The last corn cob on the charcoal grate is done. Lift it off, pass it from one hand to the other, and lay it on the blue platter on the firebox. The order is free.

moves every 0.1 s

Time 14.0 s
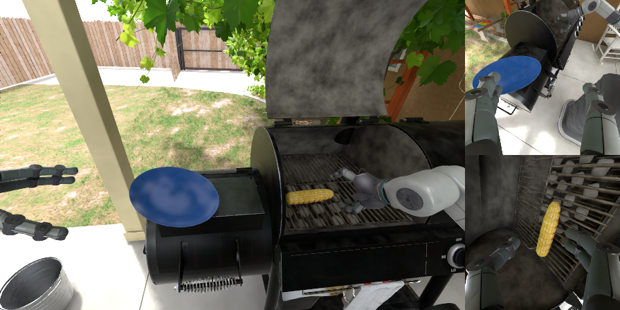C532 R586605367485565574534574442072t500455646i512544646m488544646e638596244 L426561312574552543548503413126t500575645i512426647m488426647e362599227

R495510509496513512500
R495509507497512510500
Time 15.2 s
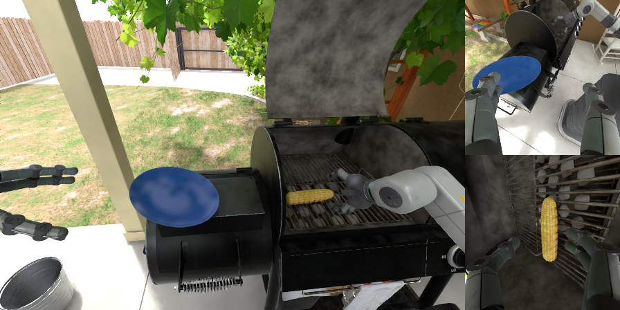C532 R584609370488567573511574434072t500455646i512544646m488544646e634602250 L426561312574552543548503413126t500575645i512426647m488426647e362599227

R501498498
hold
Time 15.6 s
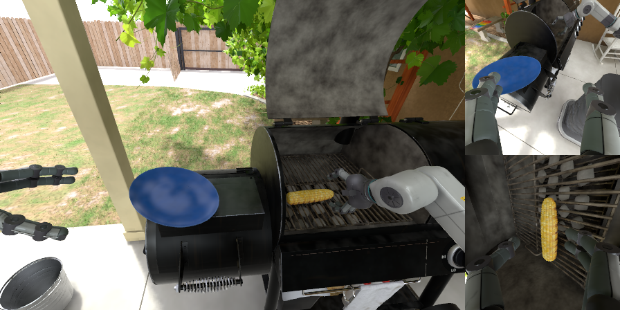C532 R584609370488568573511574433072t500455646i512544646m488544646e634602250 L426561312574552543548503413126t500575645i512426647m488426647e362599227

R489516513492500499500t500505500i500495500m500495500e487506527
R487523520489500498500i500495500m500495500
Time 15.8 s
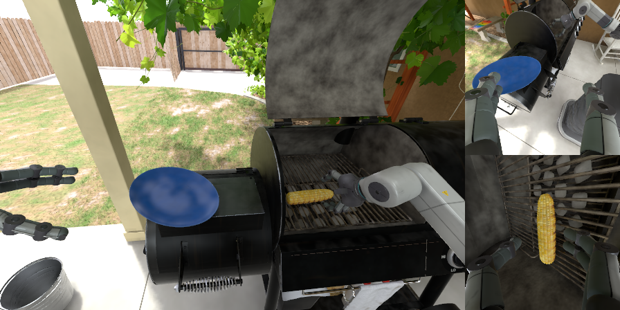C532 R581614374489573568512569428065t500458646i512541646m488541646e631603255 L426561312574552543548503413126t500575645i512426647m488426647e362599227

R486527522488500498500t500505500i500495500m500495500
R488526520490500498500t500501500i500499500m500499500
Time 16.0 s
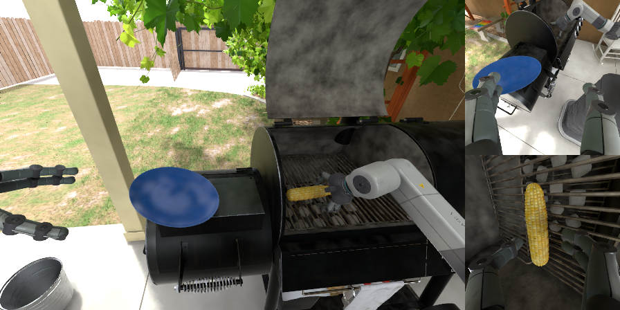C532 R578621379490579560513561422061t500460646i512538646m488538646e627605263 L426561312574552543548503413126t500575645i512426647m488426647e362599227

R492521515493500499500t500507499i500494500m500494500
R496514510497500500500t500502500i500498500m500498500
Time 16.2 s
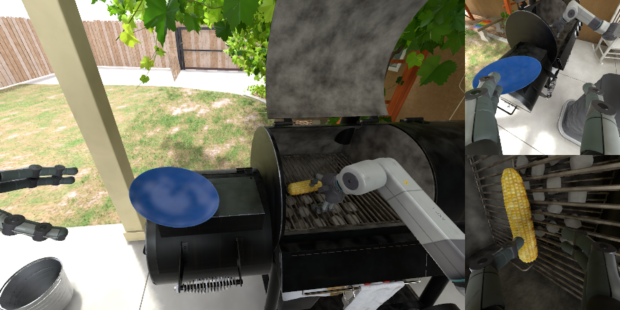C532 R577625382490582557513558419056t500463645i512536646m488536646e624606267 L426561312574552543548503413126t500575645i512426647m488426647e362599226

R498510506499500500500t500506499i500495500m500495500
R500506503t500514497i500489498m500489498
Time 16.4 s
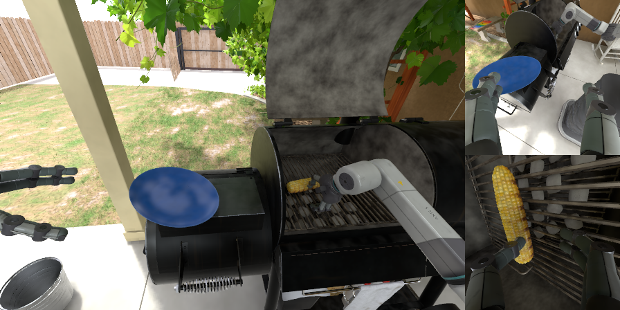C532 R576627383490582557513557419052t500465645i512534646m488534646e622607269 L426561312574552543548503413126t500575645i512426647m488426647e362599227

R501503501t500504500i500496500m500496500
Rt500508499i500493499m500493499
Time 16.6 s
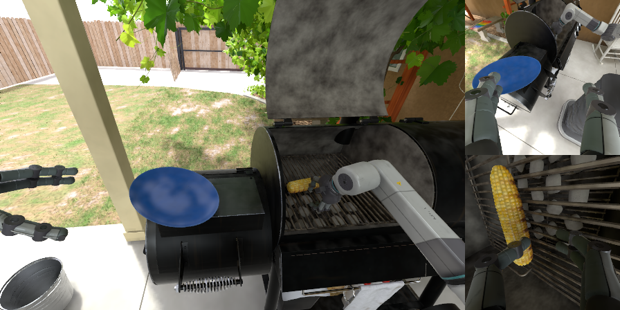C532 R577628384490582556513557419041t500471644i512529646m488529646e622607269 L426561312574552543548503413126t500575645i512426647m488426647e362599227

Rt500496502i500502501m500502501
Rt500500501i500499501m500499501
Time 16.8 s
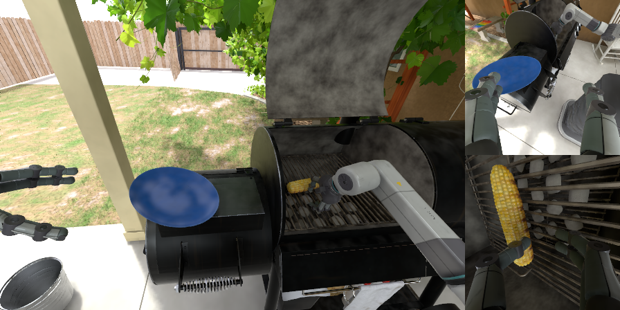C532 R577628384490582557513557419040t500471645i512528646m488528646e622607269 L426561312574552543548503413126t500575645i512426647m488426647e362599227

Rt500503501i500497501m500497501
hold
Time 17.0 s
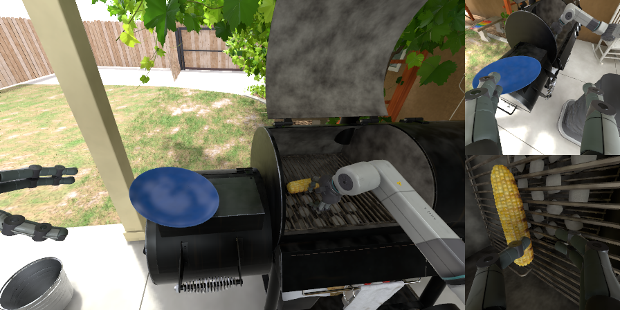C532 R577628384490582557513557419037t500473645i512527647m488527647e622607269 L426561312574552543548503413126t500575645i512426647m488426647e362599227

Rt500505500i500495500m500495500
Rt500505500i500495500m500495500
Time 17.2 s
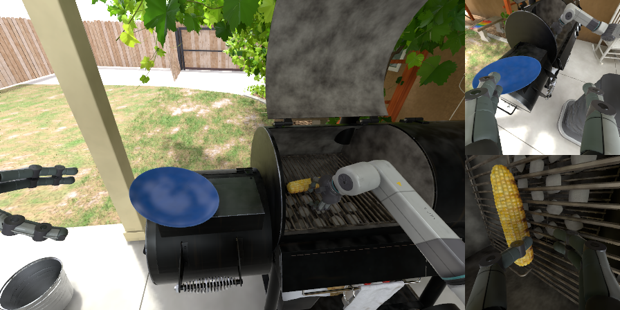C532 R577628384490582557513557419032t500476645i512524647m488524647e622607269 L426561312574552543548503413126t500575645i512426647m488426647e362599227

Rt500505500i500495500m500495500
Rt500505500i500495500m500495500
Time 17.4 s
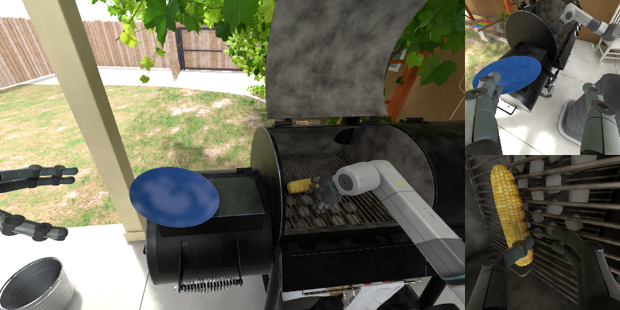C532 R577628384490582557513557419027t500478645i512522647m488522647e622607269 L426561312574552543548503413126t500575645i512426647m488426647e362599227

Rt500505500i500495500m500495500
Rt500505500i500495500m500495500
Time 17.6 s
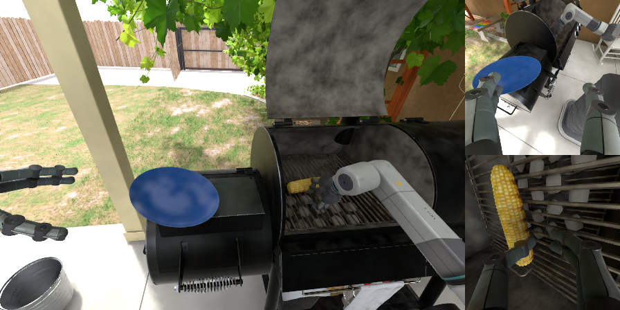C532 R577628384490582557513557419020t500482645i512519647m488519647e622607269 L426561312574552543548503413126t500575645i512426647m488426647e362599227

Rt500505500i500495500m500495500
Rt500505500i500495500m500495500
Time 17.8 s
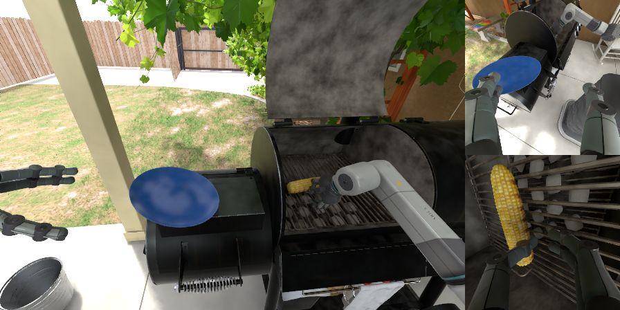C532 R577628384490582557513557419014t500485645i512516647m488516647e622607269 L426561312574552543548503413126t500575645i512426647m488426647e362599227

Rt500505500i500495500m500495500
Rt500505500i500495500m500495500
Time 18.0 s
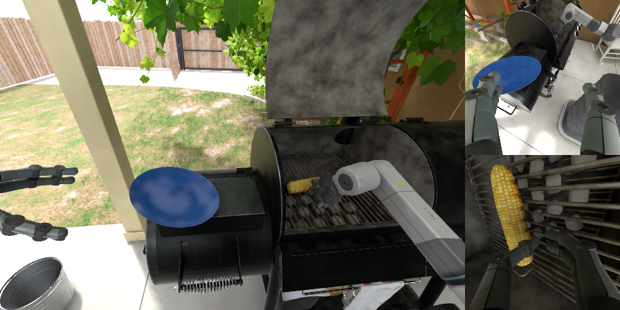C532 R577628384490582557513557419008t500488645i512513647m488513647e622607269 L426561312574552543548503413126t500575645i512426647m488426647e362599227

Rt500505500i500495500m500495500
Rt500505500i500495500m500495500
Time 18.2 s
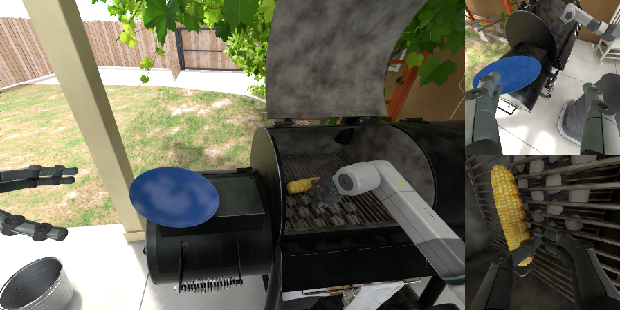C532 R577628384490582557513557419002t500491645i512510647m488510647e622607269 L426561312574552543548503413126t500575645i512426647m488426647e362599227

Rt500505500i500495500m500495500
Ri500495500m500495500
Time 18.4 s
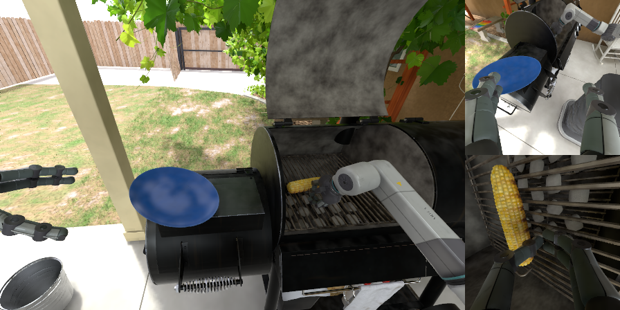C532 R577628384490582557513557419000t500494645i512507647m488507647e622607269 L426561312574552543548503413126t500575645i512426647m488426647e362599227

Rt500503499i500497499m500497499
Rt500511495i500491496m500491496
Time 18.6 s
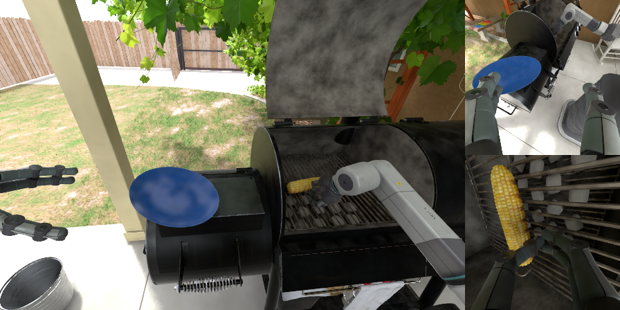C532 R577628384490582557513557419000t500495645i512506646m488506646e622607269 L426561312574552543548503413126t500575645i512426647m488426647e362599227

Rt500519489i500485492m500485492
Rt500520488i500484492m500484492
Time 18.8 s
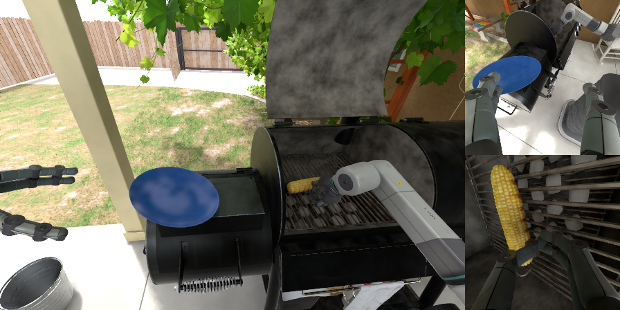C532 R577628384490582557513557419000t500498644i512503645m488503645e622607269 L426561312574552543548503413126t500575645i512426647m488426647e362599227

Rt500514492i500488495m500488495
R501493498t500501498i500501499m500501499
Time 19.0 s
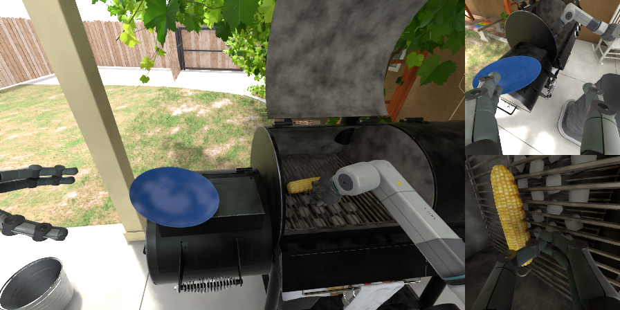C532 R577628384490582557513557419000t500499643i512503645m488503645e622607269 L426561312574552543548503413126t500575645i512426647m488426647e362599227

R502488497t500475503i500522503m500522503
R503485498502499501500t500458502i500535502m500535502
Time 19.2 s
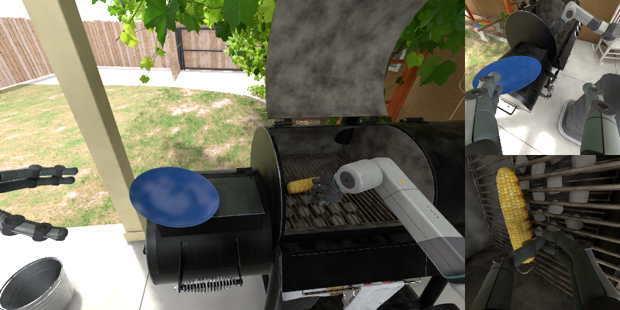C532 R577626383490582557513558419000t500494644i512507646m488507646e622606269 L426561312574552543548503413126t500575645i512426647m488426647e362599227

R504484499504498501500t500462502i500531502m500531502
R507484500505498501500t500475499i500525499m500525499
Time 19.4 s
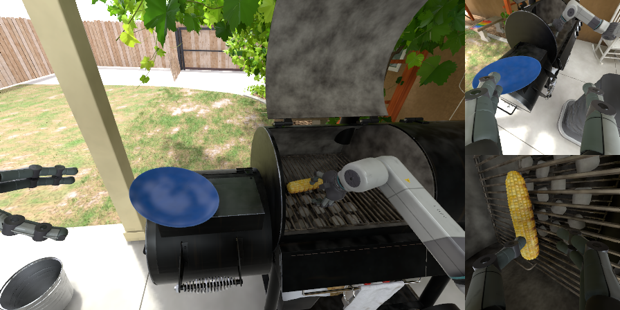C532 R578621383489579560514561422056t500461646i512534648m488534648e624605268 L426561312574552543548503413126t500575645i512426647m488426647e362599227

R509484501505497501500t500490499
R511486502506497501500
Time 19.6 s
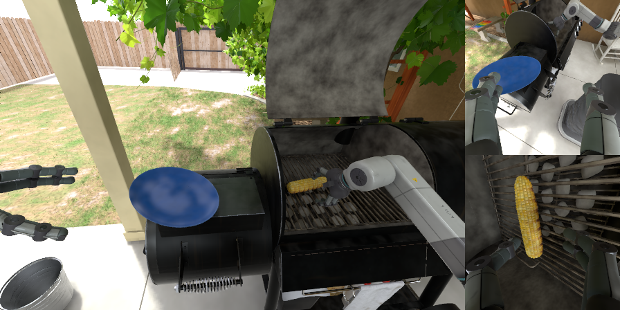C532 R579619384487578561515563424068t500456645i512541647m488541647e625604267 L426561312574552543548503413126t500575645i512426647m488426647e362599227

R513486505507497501500e503501494
R512489505506497502500
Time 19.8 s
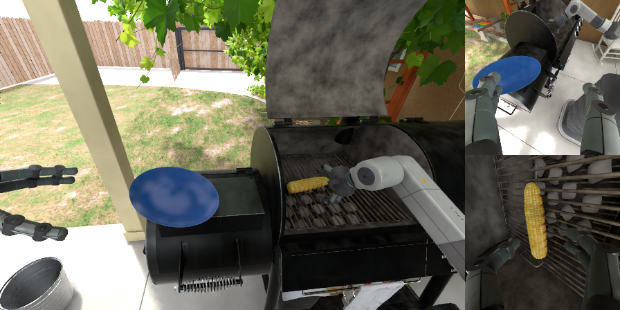C532 R583616385484574566517568428072t500455645i512544647m488544647e626604265 L426561312574552543548503413126t500575645i512426647m488426647e362599227

R512490505505497502500
R512491505505497501500
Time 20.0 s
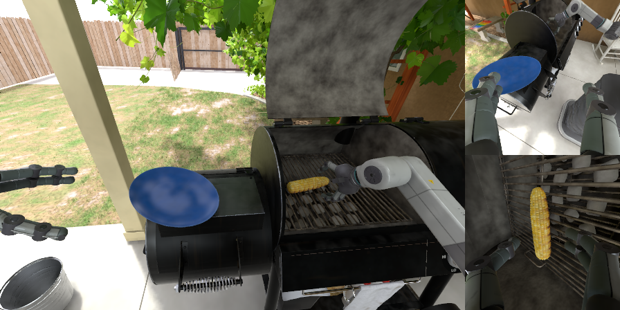C532 R585614387482571568517570431072t500455645i512544647m488544647e627604264 L426561312574552543548503413126t500575645i512426647m488426647e362599227

R511492505505498501500
R509493504504498501500
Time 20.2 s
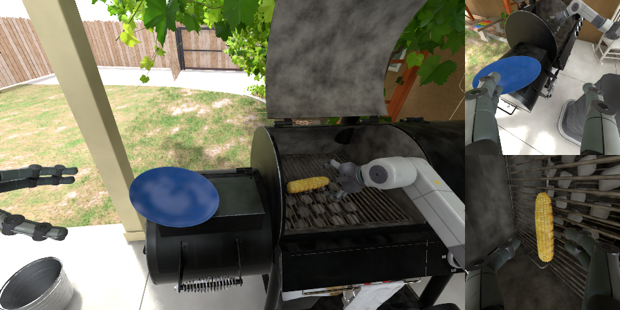C532 R587612388480568570518573434072t500455645i512544647m488544647e627604263 L426561312574552543548503413126t500575645i512426647m488426647e362599227

R507494503503498501500
R505496501502499500500
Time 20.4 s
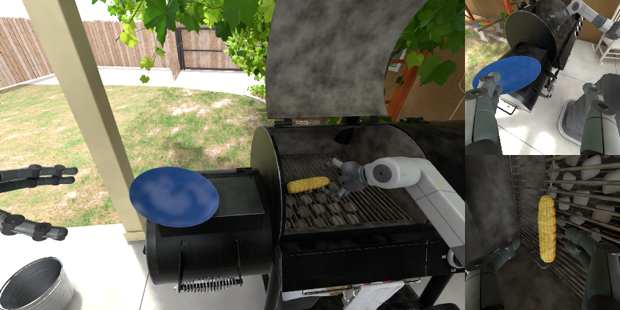C532 R589611389479567571518574436072t500455645i512544647m488544647e628604263 L426561312574552543548503413126t500575645i512426647m488426647e362599227

hold
hold
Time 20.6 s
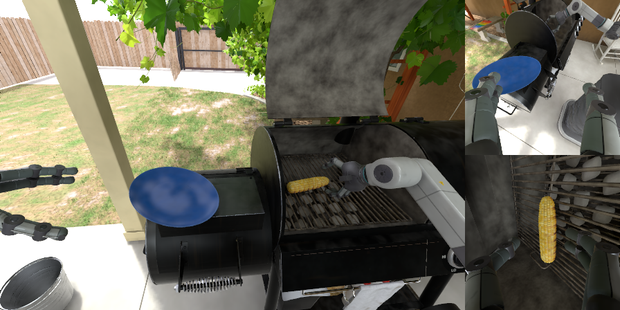C532 R589611389479567571519574436072t500455645i512544647m488544647e628604262 L426561312574552543548503413126t500575645i512426647m488426647e362599227

hold
hold
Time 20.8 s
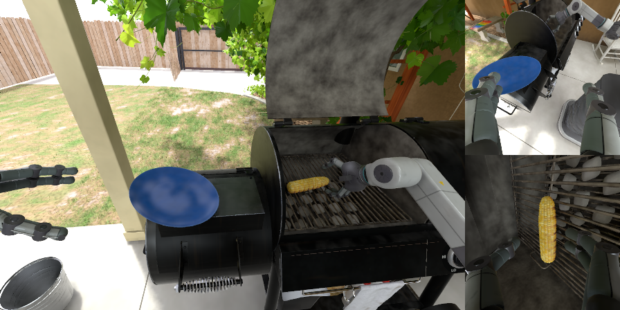C532 R589611389479567571519574436072t500455645i512544647m488544647e628604262 L426561312574552543548503413126t500575645i512426647m488426647e362599227

hold
R499499499
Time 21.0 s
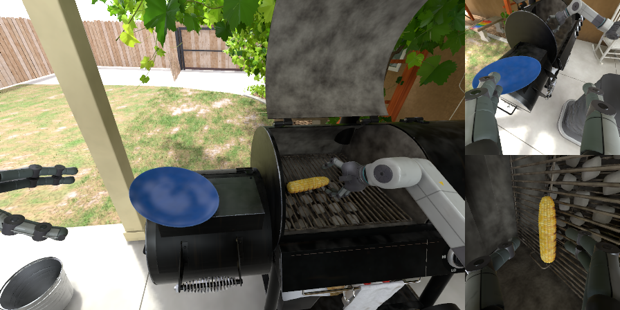C532 R589611389479567571519574436072t500455645i512544647m488544647e628604262 L426561312574552543548503413126t500575645i512426647m488426647e362599227

hold
hold
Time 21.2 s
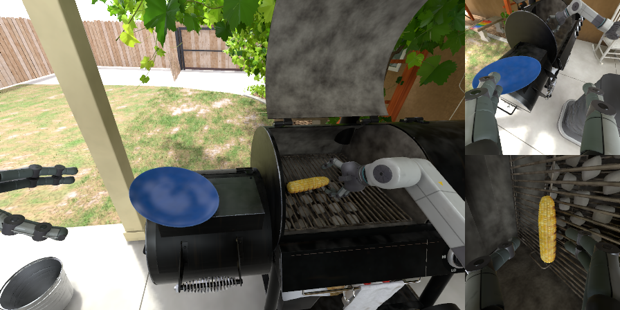C532 R589612389479567571519574436072t500455645i512544647m488544647e628604262 L426561312574552543548503413126t500575645i512426647m488426647e362599227

hold
R495505505496500499500t500505500i500495500m500495500
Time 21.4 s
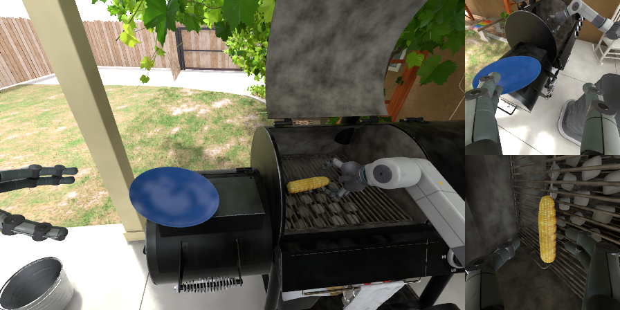C532 R589612389479567571519574435072t500455645i512544647m488544647e628604262 L426561312574552543548503413126t500575645i512426647m488426647e362599227

R489513511492500498500
R485518516489500497500t500505500i500495500m500495500
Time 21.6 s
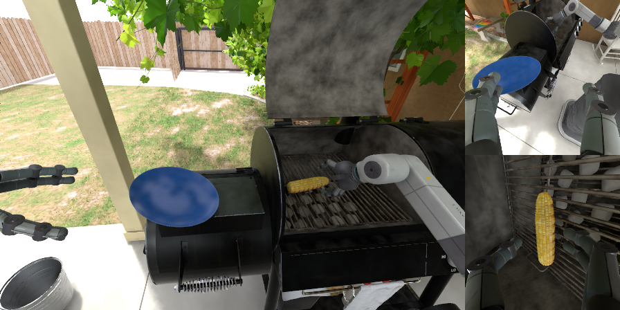C532 R586615391480571567520570431066t500458645i512541647m488541647e625604267 L426561312574552543548503413126t500575645i512426647m488426647e362599227

R485521518488500496500t500505500i500495500m500495500
R488520517490500497500i500497500m500497500
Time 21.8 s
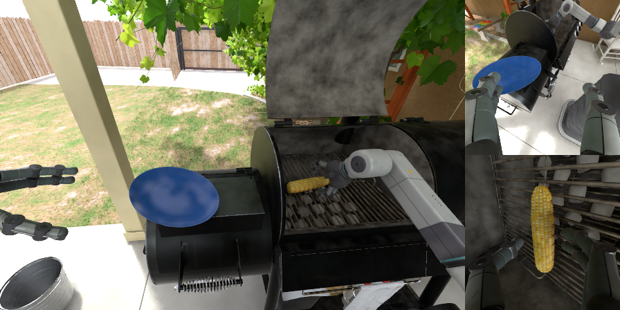C532 R583621396483579559522561424060t500461645i512538647m488538647e621603274 L426561312574552543548503413126t500575645i512426647m488426647e362599226

R492517514493500498500t500512498i500491499m500491499
R495513509t500503500i500498500m500498500
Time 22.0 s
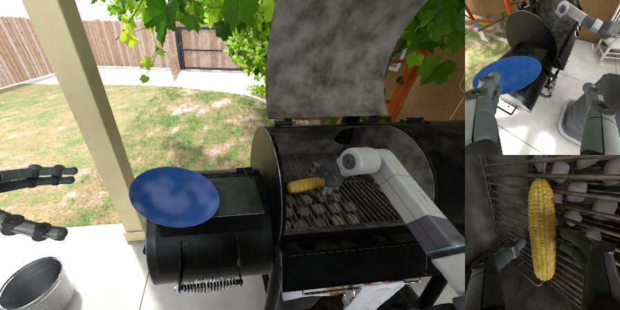C532 R581625399483582555523557421050t500467645i512534646m488534646e618603279 L426561312574552543548503413126t500575645i512426647m488426647e362599226

R497509506t500510499i500492499m500492499
R500505503500501500500t500500501i500498500m500498500
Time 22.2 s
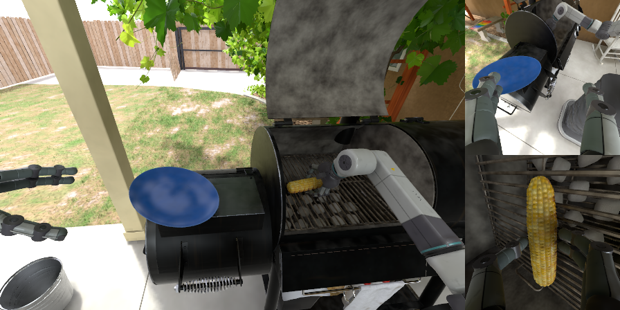C532 R581627400484582555523557421045t500469645i512532646m488532646e616603280 L426561312574552543548503413126t500575645i512426647m488426647e362599226

R500502501t500505500i500495500m500495500
R500501499t500498501i500500501m500500501
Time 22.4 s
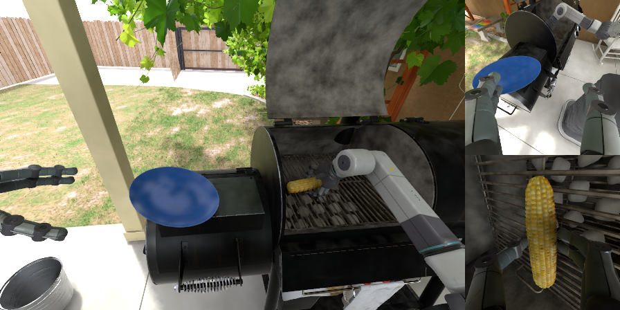C532 R580627401484582555522557421044t500469645i512531646m488531646e616603281 L426561312574552543548503413126t500575645i512426647m488426647e362599226

hold
Rt500498500
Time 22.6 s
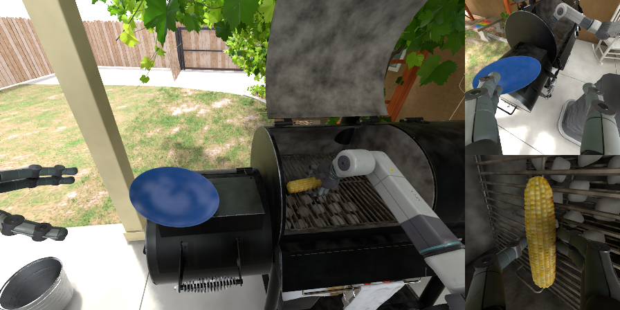C532 R581627401484582555522557421045t500467646i512530647m488530647e616604281 L426561312574552543548503413126t500575645i512426647m488426647e362599227

Rt500501500i500498500m500498500
Rt500501500i500495500m500495500
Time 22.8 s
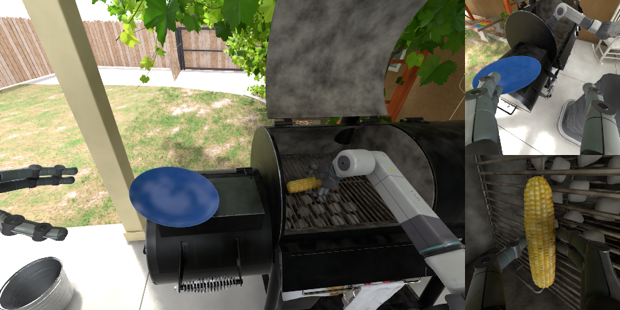C532 R581627401484582555522557421045t500467646i512529647m488529647e616604281 L426561312574552543548503413126t500575645i512426647m488426647e362599227

Rt500501500
Ri500499500m500499500
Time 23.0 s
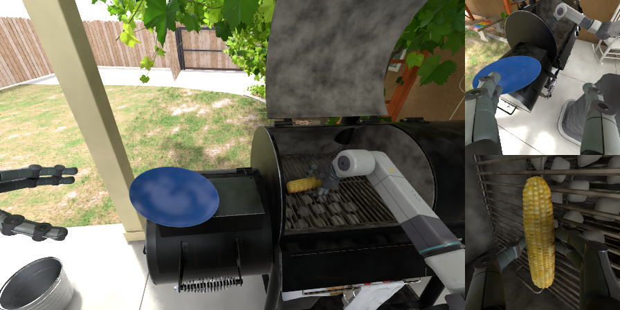C532 R581628401484582555522557421044t500466646i512527647m488527647e616604281 L426561312574552543548503413126t500575645i512426647m488426647e362599227

Rt500512497i500494498m500494498
Rt500523493i500487496m500487496
